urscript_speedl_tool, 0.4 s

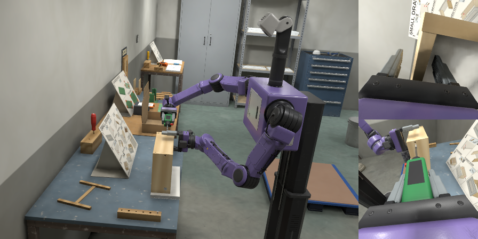R -17 674 1870, 0 23 -97, -100 0 0, 46. L -30 668 1583, -100 -1 0, -1 100 0, 66. Base. Camera 878, 2 33 94, 100 -7 0

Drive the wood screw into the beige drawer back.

speedl(in_tool([0.000, 0.000, 0.000, 0.00, 0.00, 0.00]), a=5) # right
rq_move(157) # right
speedl(in_tool([0.001, -0.001, 0.001, 0.00, 0.00, 0.00]), a=5) # left
rq_move(197) # left
set_base([0.000, 0.000, 0.000])
